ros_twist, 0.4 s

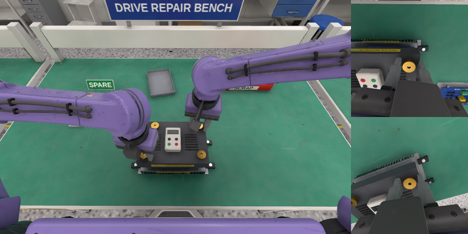R 394 -76 132, 0 0 -100, -18 -98 0, 34. L 295 94 132, 0 0 -100, 18 98 0, 34. Base. Head 0 56. Camera 122 0 575, 57 0 -82, 0 -100 0

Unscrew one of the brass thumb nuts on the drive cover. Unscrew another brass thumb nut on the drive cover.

right_twist: {linear: {x: 0.000, y: 0.001, z: -0.001}, angular: {x: 0.00, y: 0.00, z: 0.76}}
right_gripper: {position: 0.014}
left_twist: {linear: {x: 0.000, y: 0.001, z: 0.001}, angular: {x: -0.01, y: 0.00, z: 0.78}}
left_gripper: {position: 0.014}
cmd_vel: {linear: {x: 0.000, y: 0.000}, angular: {z: 0.000}}
head: {pan: 0.00, tilt: 0.00}
